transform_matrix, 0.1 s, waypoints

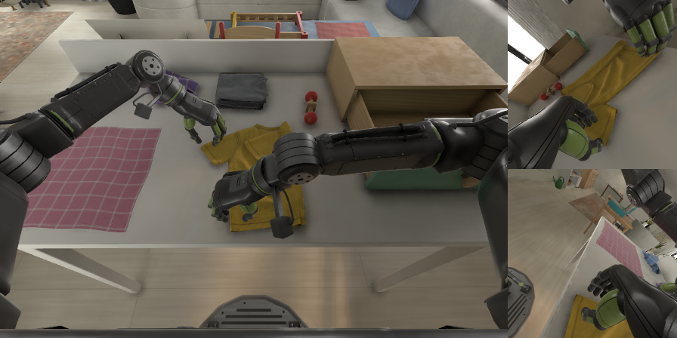R 316 41 896, 1 0 -100, 8 100 0, 29, tips 15 25 124, 21 69 125, 4 69 125, -13 70 122, -27 72 109. L 544 130 893, 0 1 -100, 5 100 1, 29, tips 15 -25 125, 21 -69 125, 4 -69 125, -13 -70 122, -27 -72 109. Base. Head 0 54. Camera 97 0 1375, 59 0 -81, 0 -100 0
right matrix: -0.997 0.079 0.007 0.316 0.079 0.997 0.002 0.041 -0.007 0.002 -1.000 0.896; gripper: 0.029; thumb: 0.015 0.025 0.124; index: 0.021 0.069 0.125; middle: 0.004 0.069 0.125; ring: -0.013 0.070 0.122; little: -0.027 0.072 0.109
left matrix: -0.999 0.051 -0.002 0.544 0.051 0.999 0.009 0.130 0.002 0.009 -1.000 0.893; gripper: 0.029; thumb: 0.015 -0.025 0.125; index: 0.021 -0.069 0.125; middle: 0.004 -0.069 0.125; ring: -0.013 -0.070 0.122; little: -0.027 -0.072 0.109
base: 0.000 0.000 0.000
head: 0.000 0.942

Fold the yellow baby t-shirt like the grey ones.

right matrix: -0.997 0.079 0.008 0.315 0.079 0.997 0.002 0.045 -0.008 0.003 -1.000 0.874; gripper: 0.030; thumb: 0.015 0.024 0.124; middle: 0.004 0.070 0.125; little: -0.027 0.073 0.109
left matrix: -0.997 0.077 -0.003 0.542 0.077 0.997 0.009 0.131 0.003 0.008 -1.000 0.873; gripper: 0.030; thumb: 0.015 -0.024 0.125
base: -0.001 -0.001 0.000
head: 0.009 0.934
